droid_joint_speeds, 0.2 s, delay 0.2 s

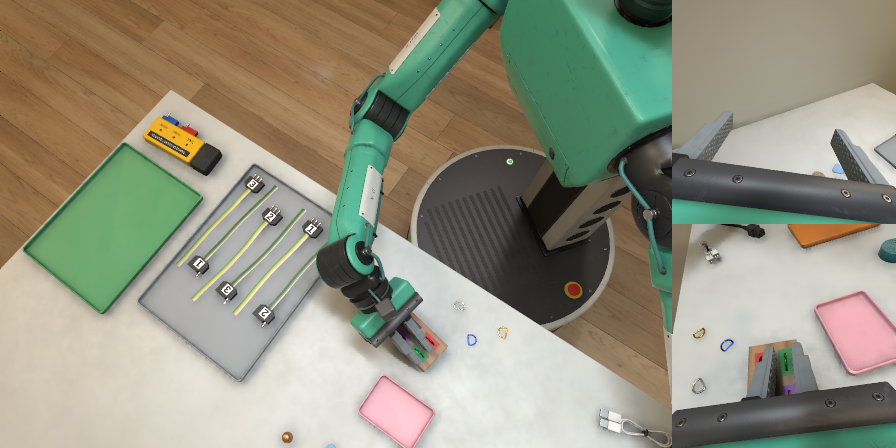R joints 45 -9 -55 81 -103 76 -50, 445 293 37, -37 73 -57, 89 45 0, 18. L joints 9 58 54 123 -114 88 1, 449 601 384, 95 10 -30, 6 -99 -12, 110. Torso joints 520. Camera 575 398 985, -7 -36 -93, -95 30 -5

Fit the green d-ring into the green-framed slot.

[0.04, 0.00, 0.02, 0.03, 0.02, 0.03, 0.05, 0.84, 0.00, 0.00, 0.00, 0.00, 0.00, 0.00, 0.00, 0.00, 0.000]
